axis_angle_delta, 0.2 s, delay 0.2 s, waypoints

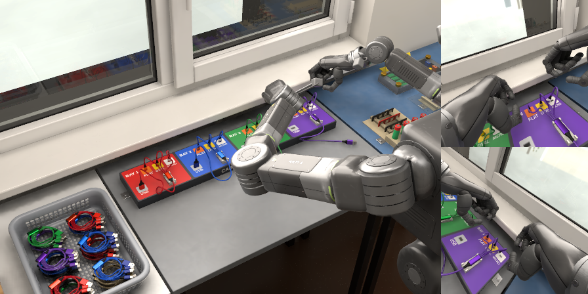R 641 -134 102, 10 30 -95, 88 41 22, 6, tips 18 32 107, 18 62 108, 6 43 74, -10 40 66, -22 39 59. L 650 -10 84, 21 -44 -87, -96 7 -27, 5, tips 18 -33 107, 18 -62 108, 6 -43 74, -10 -40 67, -22 -39 59. Base. Camera -462 888 1160, 64 -38 -67, -51 -86 0

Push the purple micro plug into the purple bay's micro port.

right position: 0.1 -0.5 -0.5; rotation: 0.56 0.36 -0.75 17.4; gripper: 0.6; thumb: 0.0 -0.1 0.1; index: 0.0 0.0 0.0; middle: 0.1 0.0 0.0; ring: 0.0 -0.1 -0.1; little: 0.0 0.0 0.0
left position: 0.0 0.0 0.0; rotation: -0.46 0.44 0.77 0.3; gripper: 0.5; thumb: 0.0 0.0 0.0; index: 0.0 -0.1 0.0; middle: 0.0 0.0 0.0; ring: 0.0 0.0 0.1; little: 0.1 0.0 0.1
base: 0.0 0.0 0.1
